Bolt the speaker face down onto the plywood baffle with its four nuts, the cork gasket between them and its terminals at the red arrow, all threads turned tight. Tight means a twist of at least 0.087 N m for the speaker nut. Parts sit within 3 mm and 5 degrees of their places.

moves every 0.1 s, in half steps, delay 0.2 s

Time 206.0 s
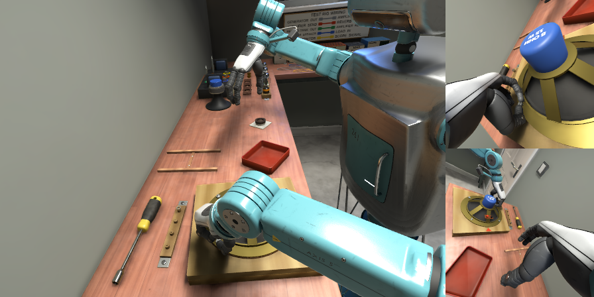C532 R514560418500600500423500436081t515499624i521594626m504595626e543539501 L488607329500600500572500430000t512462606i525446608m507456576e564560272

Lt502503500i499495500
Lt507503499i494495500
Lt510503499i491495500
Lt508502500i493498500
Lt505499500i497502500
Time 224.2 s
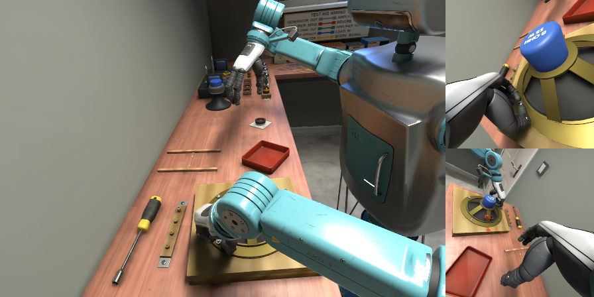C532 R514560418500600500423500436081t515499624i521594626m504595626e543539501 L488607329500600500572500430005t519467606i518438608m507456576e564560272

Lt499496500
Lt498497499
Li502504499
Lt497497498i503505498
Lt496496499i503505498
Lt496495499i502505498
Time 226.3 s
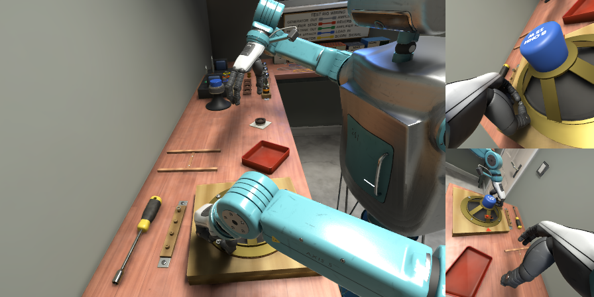C532 R514560418500600500423500436081t515499624i521594626m504595626e543539501 L488607329500600500572500430003t519466605i518440608m507456576e564560272

Lt498497499i501504498
Lt497496499i502504498
Lt496496499i503505498
Li503505498
Lt497495499i503506498
Lt498495499
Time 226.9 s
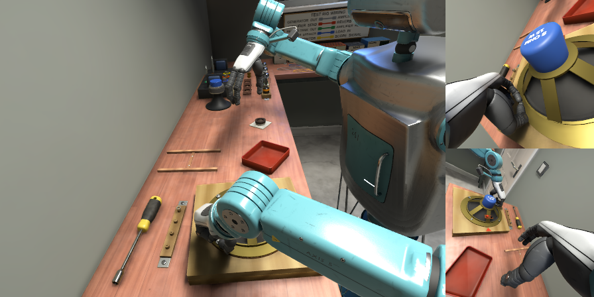C532 R514560418500600500423500436081t515499624i521594626m504595626e543539501 L488607329500600500572500430000t516464606i520442608m507456576e564560272

Li501505498
Lt497500500i502500499
Lt495503500i503498500
Li503496500
Lt500503500i501495500
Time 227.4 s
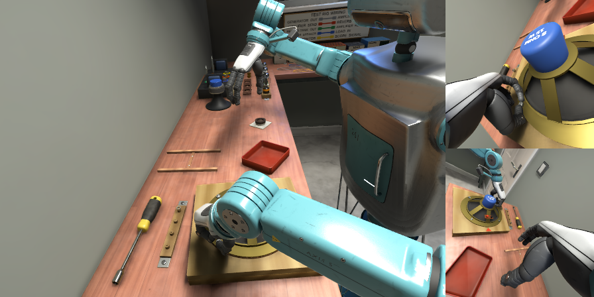C532 R514560418500600500423500436081t515499624i521594626m504595626e543539501 L488607329500600500572500430000t511462606i525445608m507456576e564560272

Lt505503500i496494501
Lt510503500i492495501
Lt510502500i492497501
Lt506500499i495501499
Lt502498499i498505499
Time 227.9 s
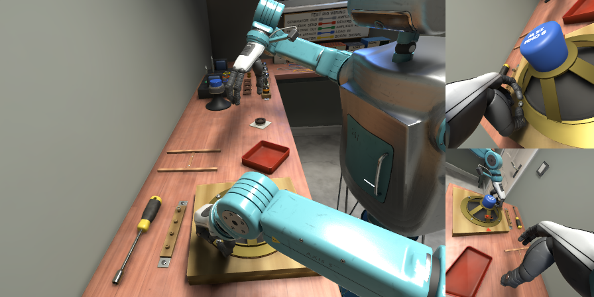C532 R514560418500600500423500436081t515499624i521594626m504595626e543539501 L488607329500600500572500430004t513467606i523439608m507456576e564560272

Lt500495499i500507499
Li501507499
Lt499496500
Lt498497499i501504498
Lt497497499i502504498
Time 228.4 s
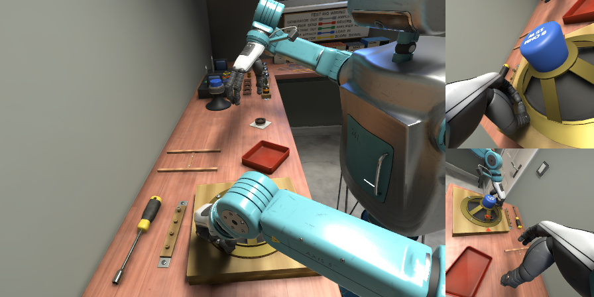C532 R514560418500600500423500436081t515499624i521594626m504595626e543539501 L488607329500600500572500430001t519465605i518442608m507456576e564560272

Lt497496499i503504498
Lt496496499i503505498
Lt497495499i503505498
Lt497495499i502506498
hold
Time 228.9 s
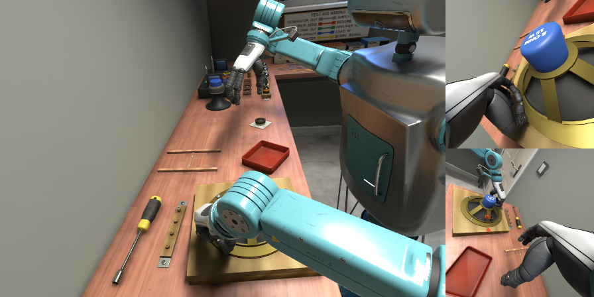C532 R514560418500600500423500436081t515499624i521594626m504595626e543539501 L488607329500600500572500430000t515463606i521443608m507456576e564560272

Lt498500500i502501499
Lt497502500i503499500
Lt496503500i504497500
Lt498503500i502496500
Lt503503500i498494500
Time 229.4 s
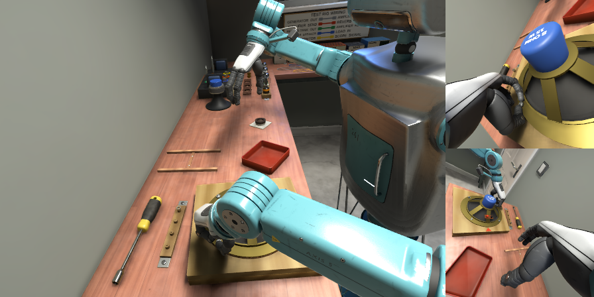C532 R514560418500600500423500436081t515499624i521594626m504595626e543539501 L488607329500600500572500431000t511462606i526445608m507456576e564560272

Lt508503500i493494501
Lt510503500i491496501
Lt507501500i493500500
Lt503499499i497503499
Lt501496499i500506499
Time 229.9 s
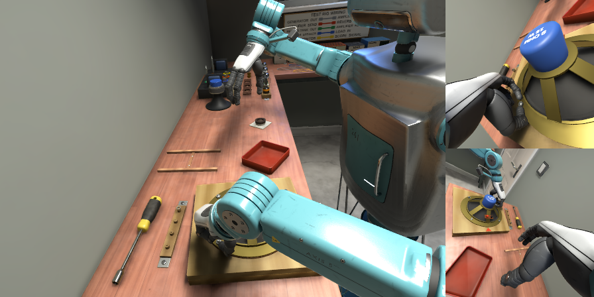C532 R514560418500600500423500436081t515499624i521594626m504595626e543539501 L488607329500600500572500430005t516467606i521438608m507456576e564560272

Lt500494499i501507499
Lt499495499
hold
Lt498497499i502504498
Lt497497499
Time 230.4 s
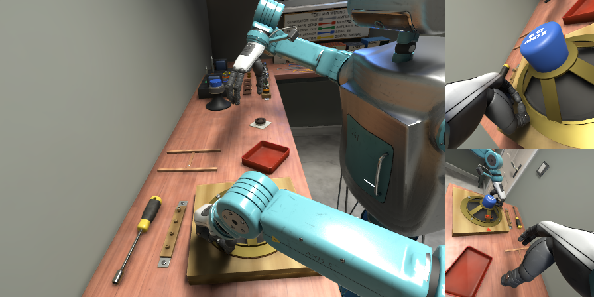C532 R514560418500600500423500436081t515499624i521594626m504595626e543539501 L488607329500600500572500430000t519464606i518442608m507456576e564560272

Lt496496499i503505498
Lt496496499i503505498
Lt497495499i503506498
Lt498495499
hold
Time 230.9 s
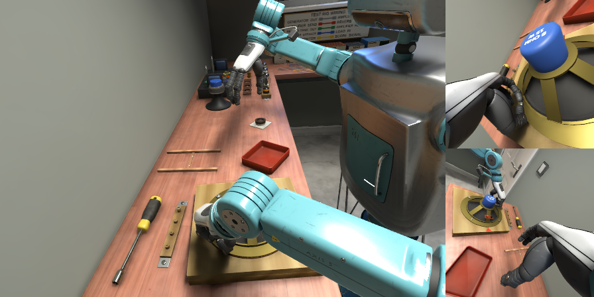C532 R514560418500600500423500436081t515499624i521594626m504595626e543539501 L488607329500600500572500430000t514463606i523443608m507456576e564560272

Lt497501500i502500500
Lt496503500i504497500
hold
Lt501503500i500495500
Lt506503499i495494500
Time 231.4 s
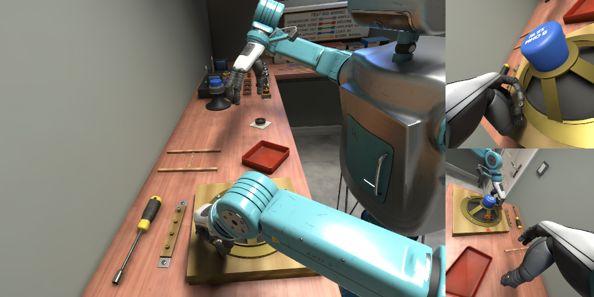C532 R514560418500600500423500436081t515499624i521594626m504595626e543539501 L488607329500600500572500431000t509463606i527444608m507456576e564560272

Lt509503499i491495500
Lt508502500i492498500
Lt505500500i496502500
Lt502497500i499505500
Lt501495499i501507499
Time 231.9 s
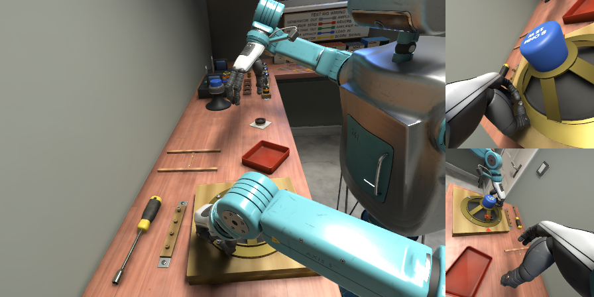C532 R514560418500600500423500436081t515499624i521594626m504595626e543539501 L488607329500600500572500430005t518467605i518438607m507456576e564560272

Lt499495499i501506499
hold
Lt498497499i501504498
Lt497497499i502504498
Lt497496499i503505498
Lt496496499i503505498
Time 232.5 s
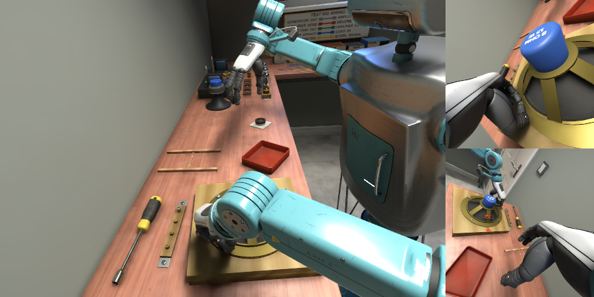C532 R514560418500600500423500436081t515499624i521594626m504595626e543539501 L488607329500600500572500430000t518464606i519442608m507456576e564560272

Lt497495499i503506498
Lt498495499
Lt499495499
Lt497500500i501501500
Lt496503500i503498500
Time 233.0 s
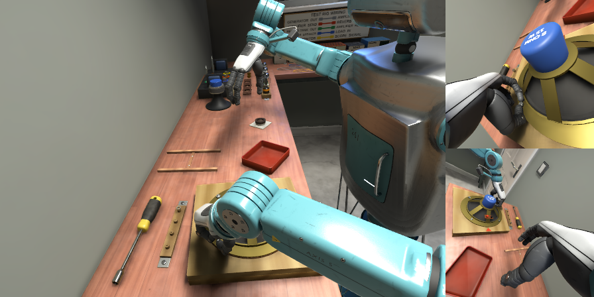C532 R514560418500600500423500436081t515499624i521594626m504595626e543539501 L488607329500600500572500430000t512462606i525445608m507456576e564560272

Lt496503500i504497500
Lt499503500i501495500
Lt504503499i497494500
Lt509503499i493495500
Lt510503500i492497500
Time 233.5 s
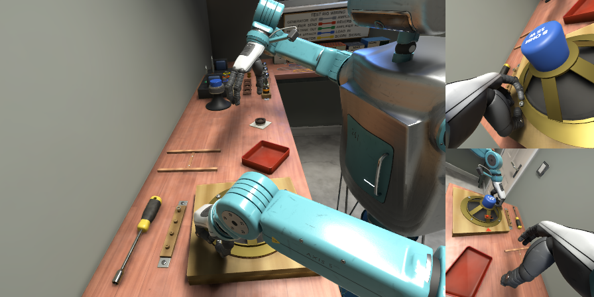C532 R514560417500600500423500436081t515499624i521594626m504595626e543539501 L488607329500600500572500431001t508465606i527442607m507456576e564560272

Lt507501500i495500500
Lt503498500i498504500
Lt501495499i500507499
Lt500494499i500507499
Lt499496500
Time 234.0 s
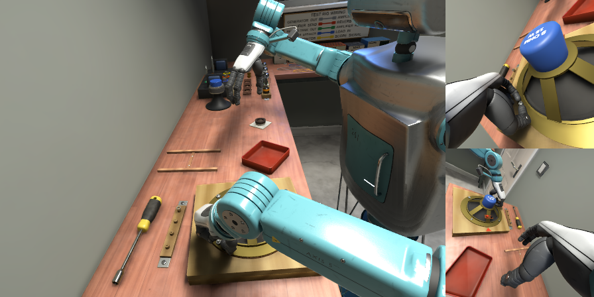C532 R514560418500600500423500436081t515499624i521594626m504595626e543539501 L488607329500600500572500430003t519466605i519440608m507456576e564560272

Lt498497499i501504498
Lt497497499i502504498
Lt497496499i503504498
Lt497496499i503505498
Lt497496499i503505498
Lt497495499i502506498
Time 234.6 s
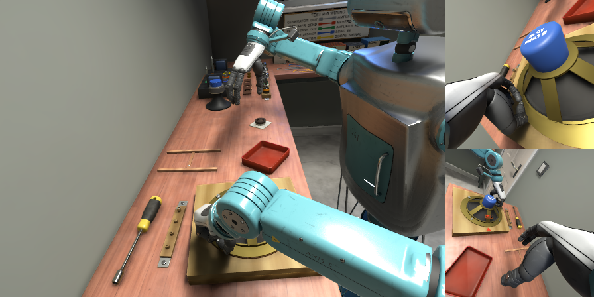C532 R514560418500600500423500436081t515499624i521594626m504595626e543539501 L488607329500600500572500430000t516464606i521442608m507456576e564560272

Li501505498
Lt498495498
Lt496501500i502499500
Lt495503500i504497500
Lt497504500i503496500
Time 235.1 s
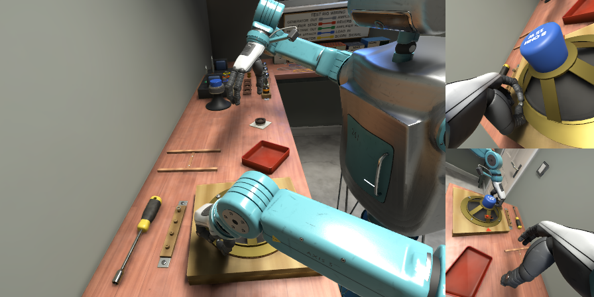C532 R514560418500600500423500436081t515499624i521594626m504595626e543539501 L488607329500600500572500430000t511462606i525445608m507456576e564560272

Lt502503499i499495500
Lt507503499i494494500
Lt510503500i491496501
Lt508501500
Lt505499500i497502500
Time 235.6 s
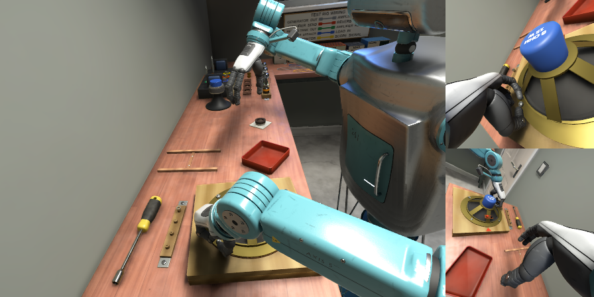C532 R514560418500600500423500436081t515499624i521594626m504595626e543539501 L488607329500600500572500430004t513466605i523439607m507456576e564560272

Lt502496500i500506499
Lt501495499i501508498
Lt499495499
Lt498497499
Lt497497499
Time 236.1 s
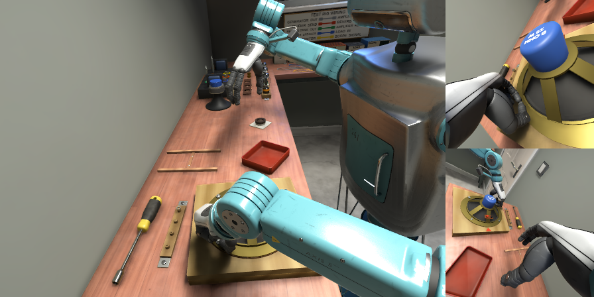C532 R514560418500600500423500436081t515499624i521594626m504595626e543539501 L488607329500600500572500430001t519465606i519442608m507456576e564560272

Lt497496498i502504498
Lt497496498i503505498
Lt497496498i504505498
Lt497495499i503505498
Li501505498
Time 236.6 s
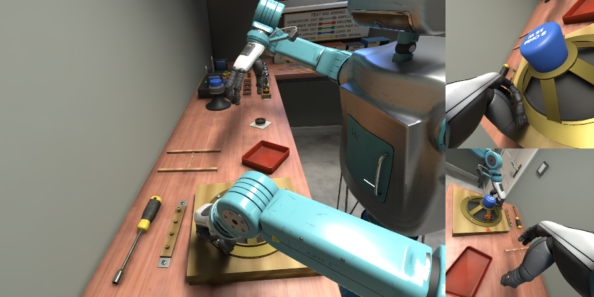C532 R514560418500600500423500436081t515499624i521594626m504595626e543539501 L488607329500600500572500430000t515463606i521443608m507456576e564560272

Lt498495499i500505498
Lt497500500i502500500
Lt495503500i503498500
Li503496500
Lt500503500i501495501
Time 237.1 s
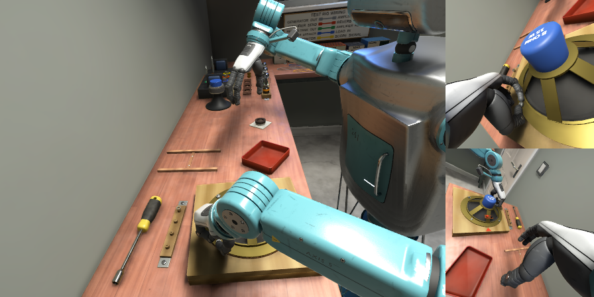C532 R514560418500600500423500436081t515499624i521594626m504595626e543539501 L488607329500600500572500431000t510462606i526445607m507456576e564560272

Lt505503500i496494501
Lt509503500i492495501
Lt510503500i492497500
Lt506500499i495501499
Lt503497499i499505499
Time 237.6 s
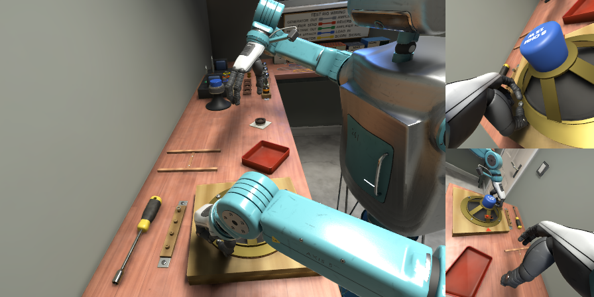C532 R514560418500600500423500436081t515499624i521594626m504595626e543539501 L488607329500600500572500430005t515467606i521438608m507456576e564560272

Lt500495499i500507499
Lt499495499i501507499
hold
Lt498497499
Li502504498
Lt497496499i503504498
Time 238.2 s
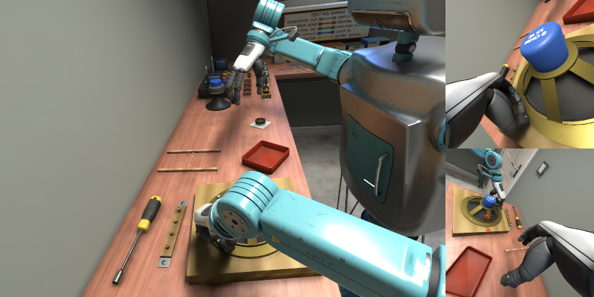C532 R514560418500600500423500436081t515499624i521594626m504595626e543539501 L488607329500600500572500430000t518464606i519442608m507456576e564560272

Lt497496499i503505498
Lt496495499i502505498
Li502506498
Lt498495499
Lt497500500i502501500
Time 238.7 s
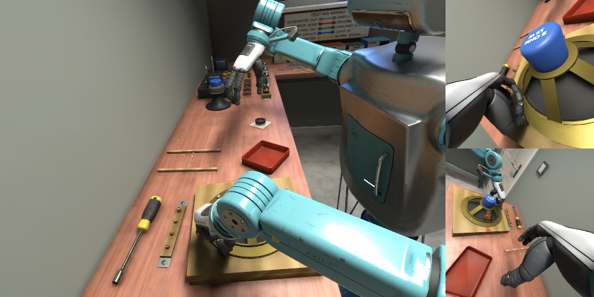C532 R514560418500600500423500436081t515499624i521594626m504595626e543539501 L488607329500600500572500430000t513463606i523444608m507456576e564560272

Lt496502500i502499500
Lt496503500i504497500
Lt498503500i502496500
Lt503503500i498495500
Lt508503500i493494501
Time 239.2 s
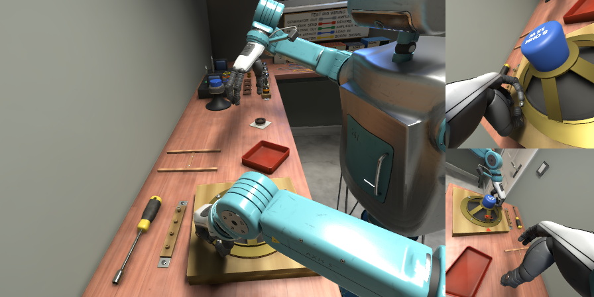C532 R514560417500600500423500436081t515499624i521594626m504595626e543539501 L488607329500600500572500431000t508464606i527444607m507456576e564560272

Lt510503500i491496501
Lt508501500i494499500
Lt504499499i497503499
Lt501496499i500506499
Lt500494499i501507499
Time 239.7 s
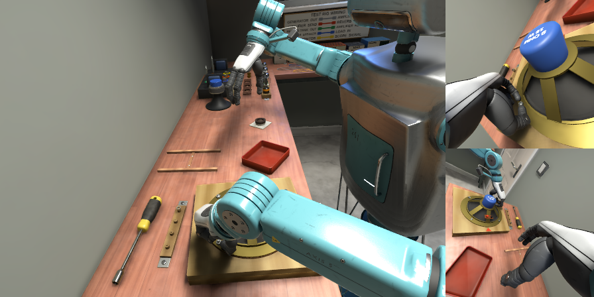C532 R514560418500600500423500436081t515499624i521594626m504595626e543539501 L488607329500600500572500430005t519467606i518438608m507456576e564560272

Lt499495499i501505499
hold
Lt498497499i502504498
Lt497497499
Lt496496499i503505498
Lt496496499
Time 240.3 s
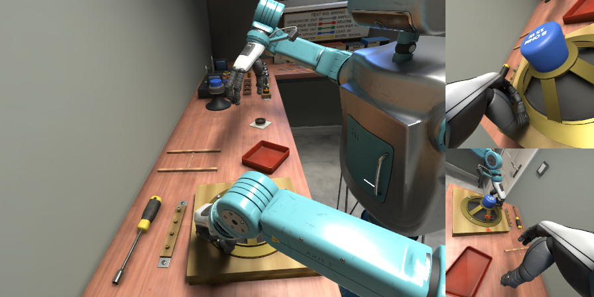C532 R514560418500600500423500436081t515499624i521594626m504595626e543539501 L488607329500600500572500430000t518464606i519442608m507456576e564560272

Lt497496499i502505498
Lt498495498i502505498
hold
Lt496501500i502500500
Lt495503500i503497500
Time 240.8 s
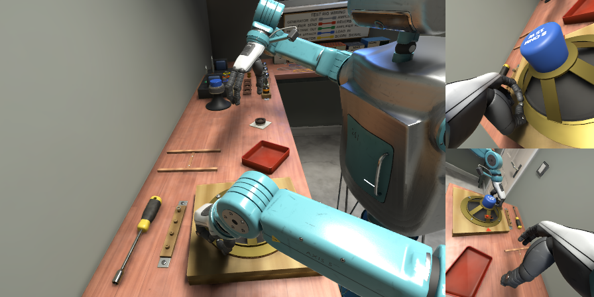C532 R514560418500600500423500436081t515499624i521594626m504595626e543539501 L488607329500600500572500430000t513462606i524444608m507456576e564560272

Li503496500
Lt501503500i500495500
Lt506503500i495495501
Lt510503500i491495501
Lt509502500i492498500
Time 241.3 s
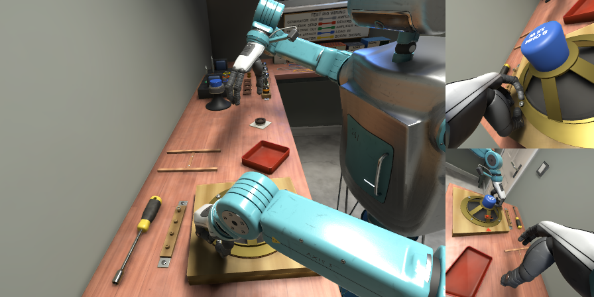C532 R514560417500600500423500436081t515499624i521594626m504595626e543539501 L488607329500600500572500431001t508465606i527442607m507456576e564560272

Lt506500500i496501500
Lt502497499i499505499
Lt500494499i501507499
Lt499495499i501507499
hold
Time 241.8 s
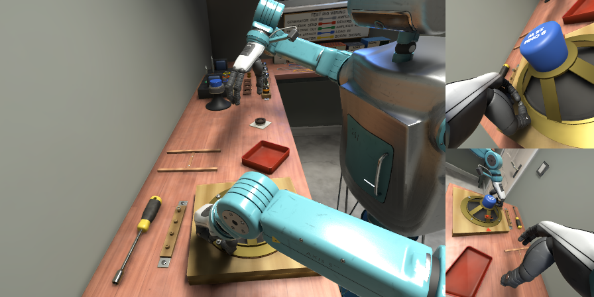C532 R514560418500600500423500436081t515499624i521594626m504595626e543539501 L488607329500600500572500430004t519467606i518440608m507456576e564560272

Lt498497499i501504498
Lt497497499i502504498
Lt497496499i503504498
Lt496496498i503505498
Lt497496498i503505498
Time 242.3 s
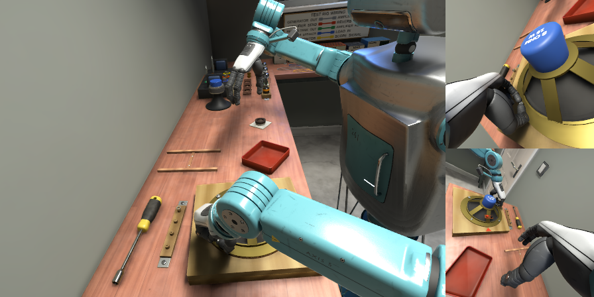C532 R514560418500600500423500436081t515499624i521594626m504595626e543539501 L488607329500600500572500430000t517464606i519443608m507456576e564560272

Lt497495498i502505498
Lt498495499i501505498
Lt497500500i502501500
Lt496502500i503498500
Lt496503500i503497500
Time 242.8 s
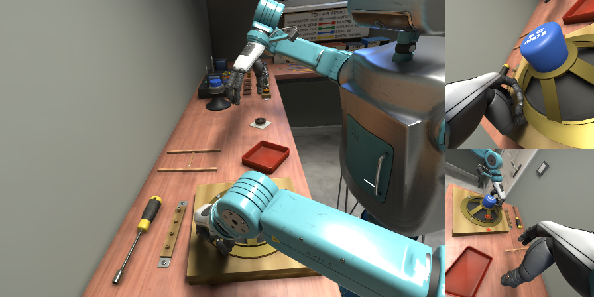C532 R514560418500600500423500436081t515499624i521594626m504595626e543539501 L488607329500600500572500430000t512462606i525445608m507456576e564560272

Lt499503500i501495500
Lt504503500i497494501
Lt509503500i493495501
Lt510503500i492497500
Lt507501500i494500500
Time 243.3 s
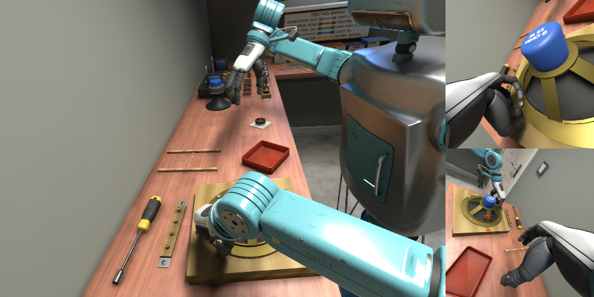C532 R514560418500600500423500436081t515499624i521594626m504595626e543539501 L488607329500600500572500431002t509465606i526441607m507456576e564560272

Lt503498499i498504499
Lt500495499i500507499
Lt500494499i501507499
Lt499496499
Lt499497499i501504498
